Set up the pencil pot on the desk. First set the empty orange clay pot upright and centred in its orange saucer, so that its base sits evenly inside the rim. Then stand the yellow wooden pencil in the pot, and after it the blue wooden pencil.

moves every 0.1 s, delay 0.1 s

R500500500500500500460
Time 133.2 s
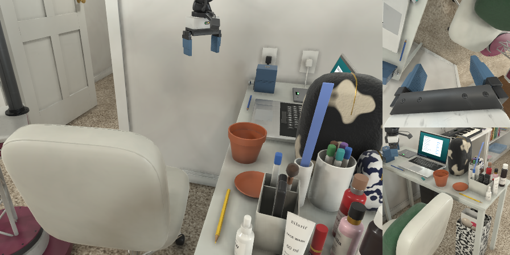C527 R509555493500600500413500451094e373426492

R502503494500499500460
R506506484501497499460
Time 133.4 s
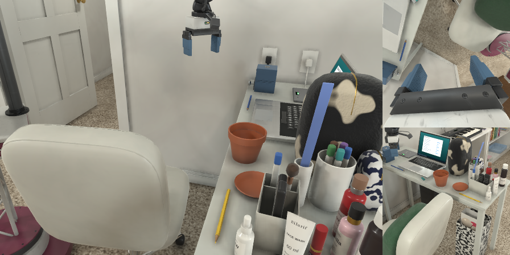C527 R509555493500600500413500450094e373426492

R509511472502495498500
R512515462502493498500
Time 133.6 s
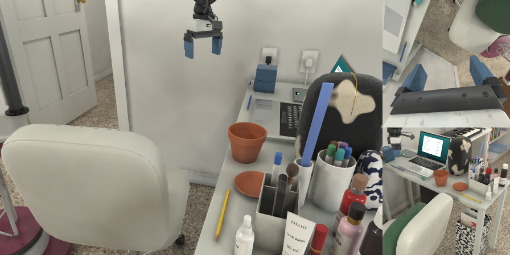C527 R510557489501600501415501448086e375427491

R514517458502491497462
R515517456503491497500
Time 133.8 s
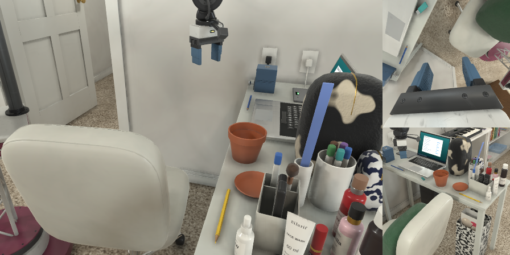C527 R513560480502600503418503443057e377429488

R516517455503492497500
R516518455503492497500
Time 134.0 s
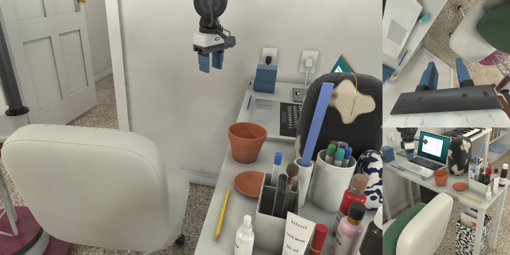C527 R516564471504600505422507438040e381431483

R515517455502491497500
R515518455502491497500
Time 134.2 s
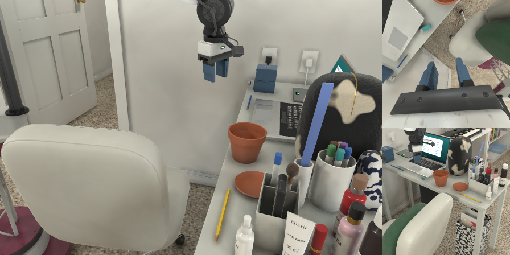C527 R520568461506600508426510433040e385434478

R515517455502491497500
R515518455503492497500
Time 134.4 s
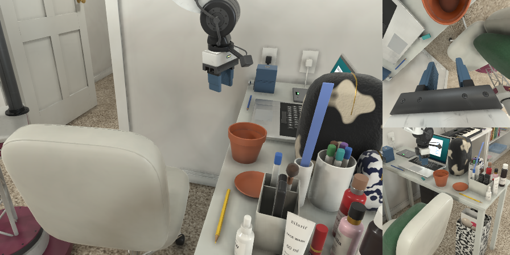C527 R522571454507599509430512430040e388438473

R515517455503492497500
R515519455502491497500
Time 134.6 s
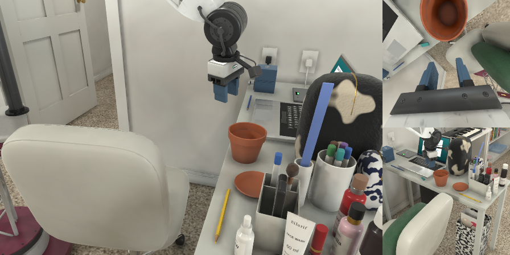C527 R526575442509599513436515425040e392442468

R514520457502491497500
R513523459503492497500
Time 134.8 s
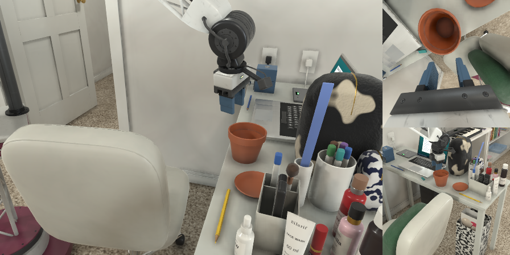C527 R529579432510598515442518421040e396446462

R511522467502493497500
R508519477501494498500
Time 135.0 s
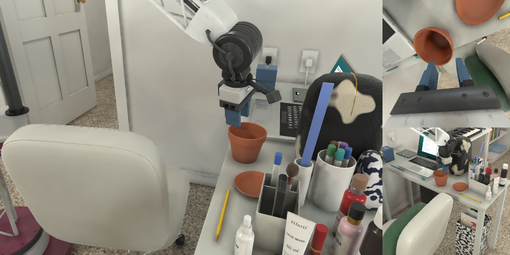C527 R532584423511598518447521418040e400451457

R504512487501497499500
hold
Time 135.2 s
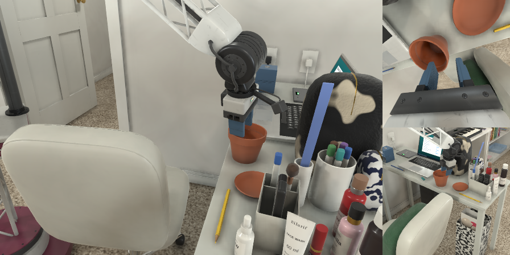C527 R533588419511598519450522416040e403455453

hold
hold
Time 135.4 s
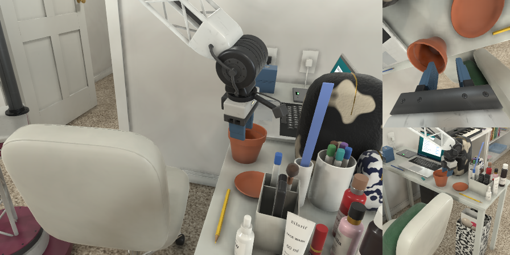C527 R533589419511597519450522416040e403456452

R500500500
R501502501
R500509505
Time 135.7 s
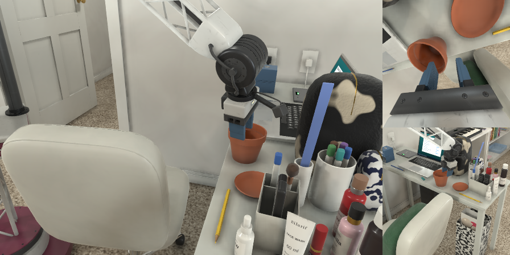C527 R534589419511597519450522416040e403456452

R500517509
R501523509
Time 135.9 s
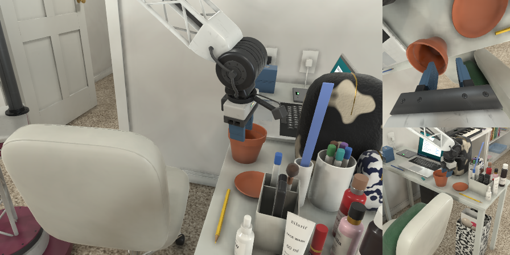C527 R533591420511597519450522416040e404456453

R503525506
R503523504
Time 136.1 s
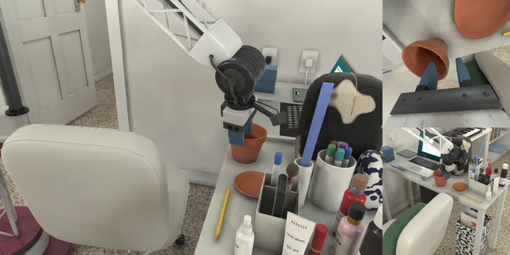C527 R534596422511597519450522416040e406458453

R502519503
R501511502
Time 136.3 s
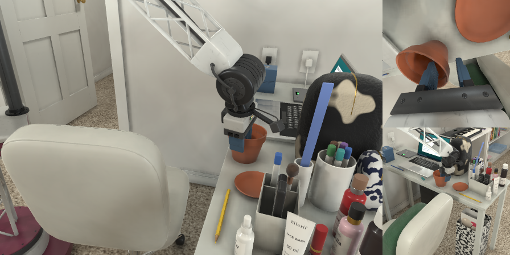C527 R535601423511597519450522416040e408461453

hold
R500500500
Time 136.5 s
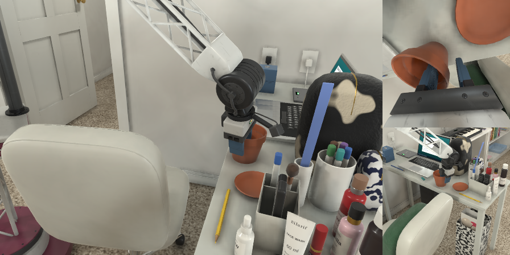C527 R535603423511597519450522416040e409462453

hold
R500500500500500500460
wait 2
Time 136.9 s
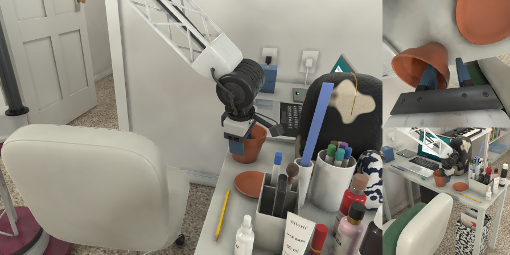C527 R535603423511597519450522416040e409462453

hold
hold
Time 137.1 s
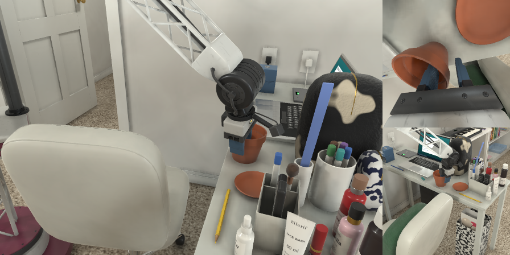C527 R535603423511597519450522416031e409462453

hold
hold
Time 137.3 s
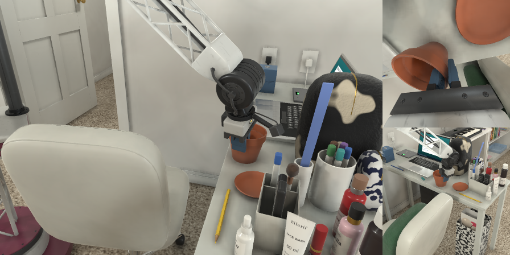C527 R535603423511597519450522416011e409462453

hold
R500498500
R500487500
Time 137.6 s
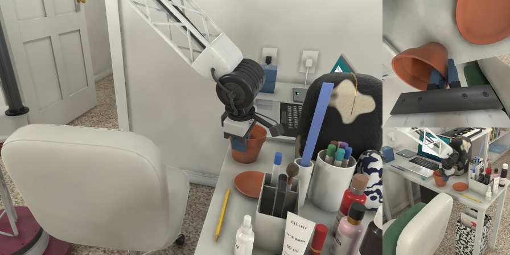C527 R535603423511597519450522416011e409462453

R500476500
R500472497
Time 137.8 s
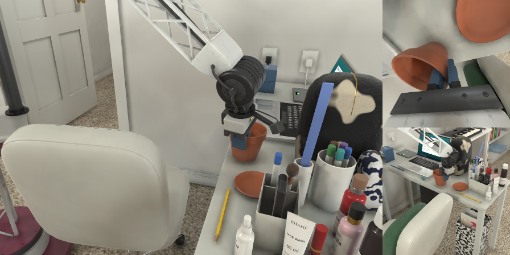C527 R535599423511598519450522416011e408461453

R500477496
R501485497
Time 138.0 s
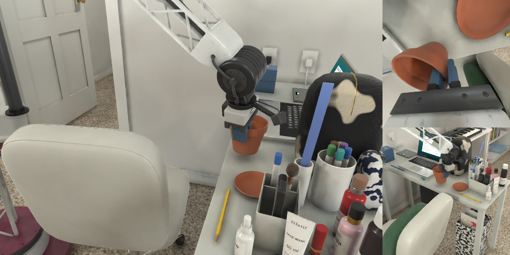C527 R535594422511598519450522416011e406459454

hold
hold
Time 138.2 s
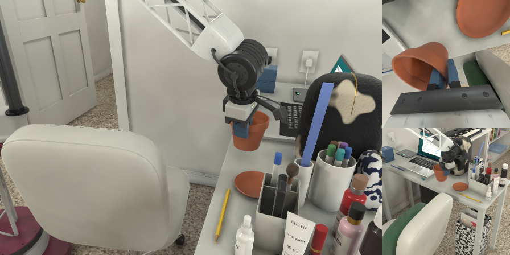C527 R535592422511598519450522416011e405457454

hold
R499499492500503499500
R498499484501507499500
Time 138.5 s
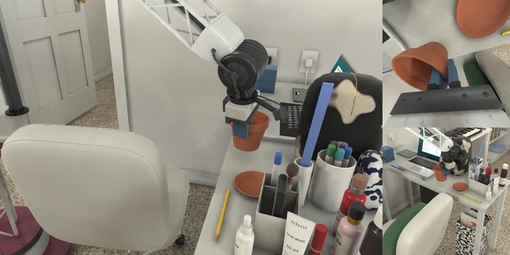C527 R535592422511598519450522416011e405457454

R497499478501511500500
R498499475501512500500
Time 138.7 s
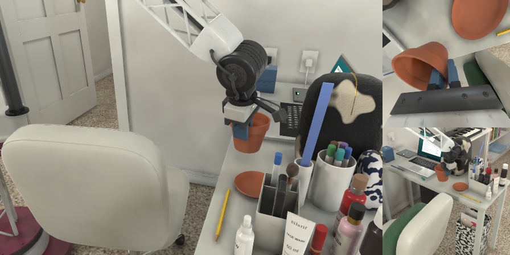C527 R534592419513597519446523419011e404457452

R498499473500513500500
R497499472500514500500
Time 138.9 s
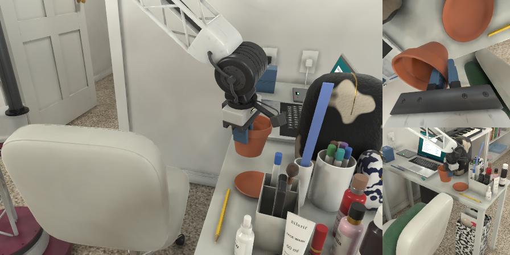C527 R534592413514597518439523424011e404458450

R497499473500514500500
R498499473501513499500
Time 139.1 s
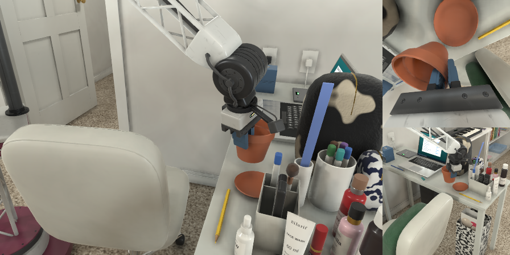C527 R534592409515597516433522429011e403458447

R498500473501513499500
R498500475500513500500
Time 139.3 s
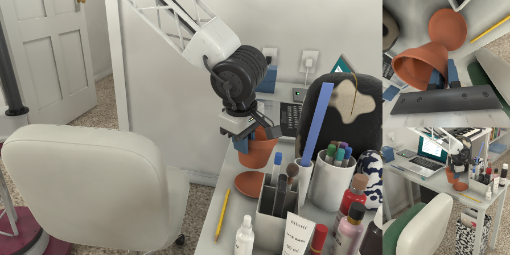C527 R533592401517597515425523438011e403458445

R499501480500511500500
R500502485500508500500
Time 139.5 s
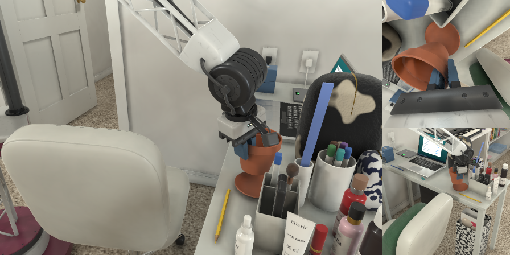C527 R532592396519597513419523446011e402459442

R500502492
hold
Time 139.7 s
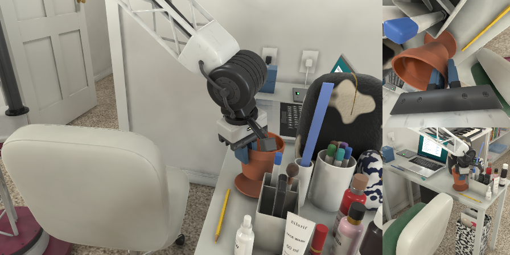C527 R532592393519597512416523451011e402460441

R500499500500500499500
hold
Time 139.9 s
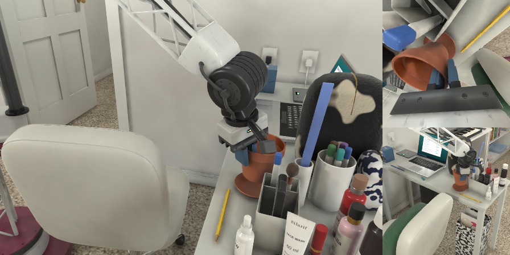C527 R532593392519597512415523452011e402460441

hold
R500509501501500500500
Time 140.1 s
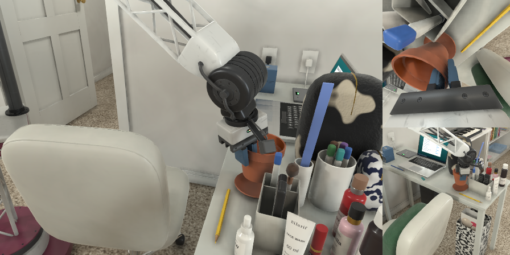C527 R532592392520597512415523452011e402460441

R500517501
R499520500501500500500
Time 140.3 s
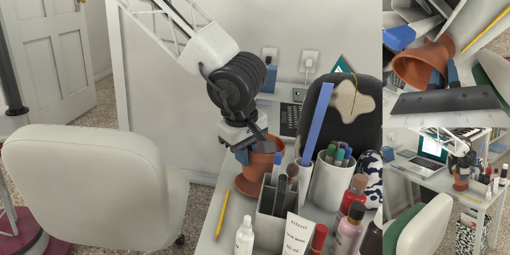C527 R532594392520597512415523452011e403460440

R500514500
R500512500
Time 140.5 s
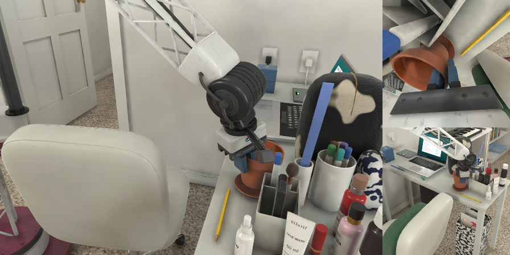C527 R532598392519597513415523452011e404462440

R500509501
R500505500
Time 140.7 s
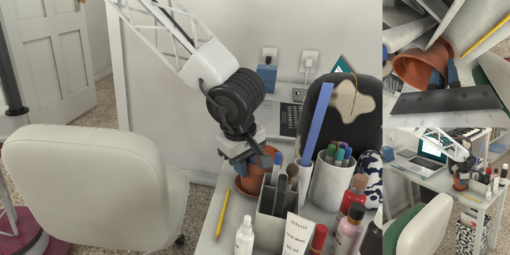C527 R532601392520597513415523452011e405464439

hold
hold
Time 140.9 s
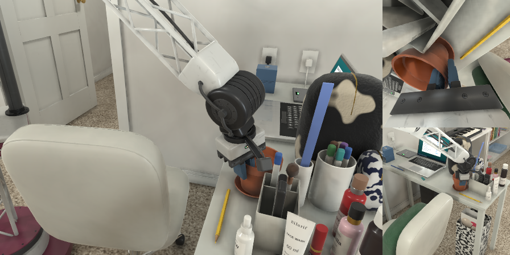C527 R532602392520597513415524452011e405464439

R500499500
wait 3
R500500500500500500515
hold
hold
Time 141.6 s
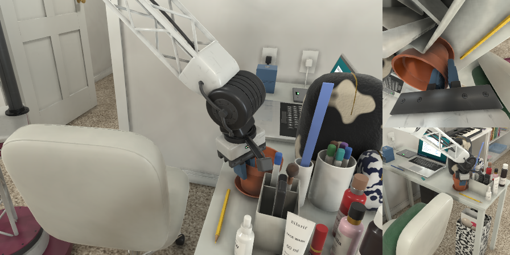C527 R532602392519597512415523452011e405464439

hold
hold
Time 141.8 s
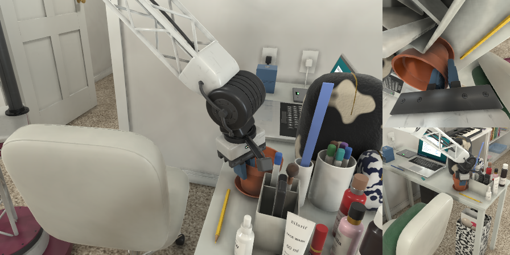C527 R532602392520597512415523452014e405464439

hold
hold
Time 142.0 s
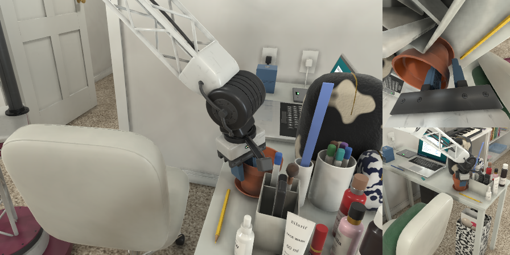C527 R532602392520597513415523452026e405464439

hold
R498490499
R495478497
R493464494
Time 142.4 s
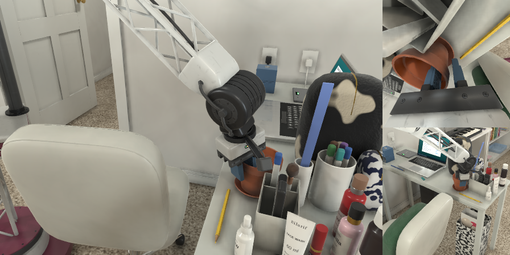C527 R532601392520597513415523452026e405463439

R490457492501502501496
R488455485501505502500
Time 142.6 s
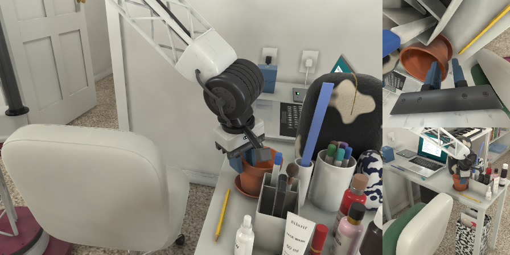C527 R530594391520597513415523452026e402460440

R486462478500509503500
R487480473500513504500
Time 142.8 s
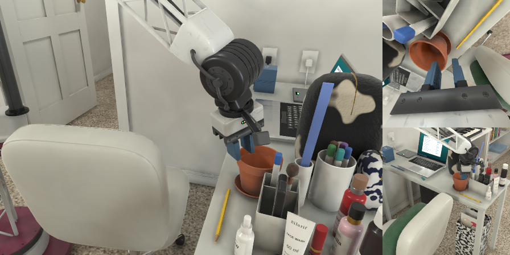C527 R528584388519597513413523455026e397455440

R489499472501515505500
R490513473501516506500
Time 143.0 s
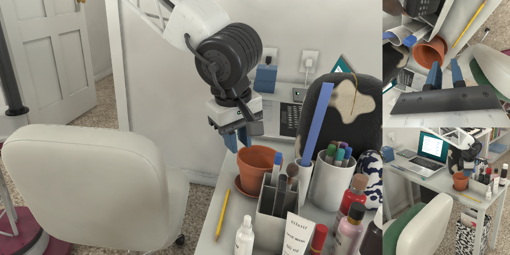C527 R525578382517598511409520464022e394453439

R492519476501517506500
R493525481501517506500
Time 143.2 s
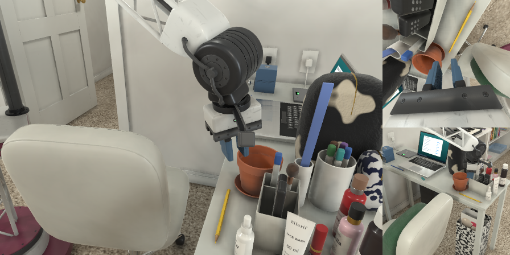C527 R523581376515598510405517475022e395455436

R494526484500517505500
R494528486500517505500
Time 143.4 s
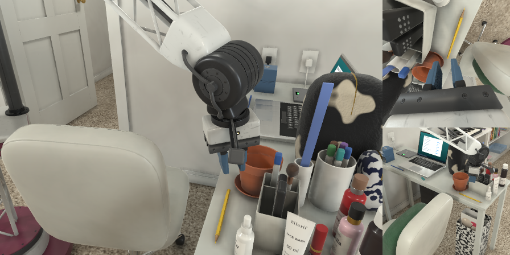C527 R521586372511599509402512488022e397458433

R495530488501517505500
R495530490501516505500
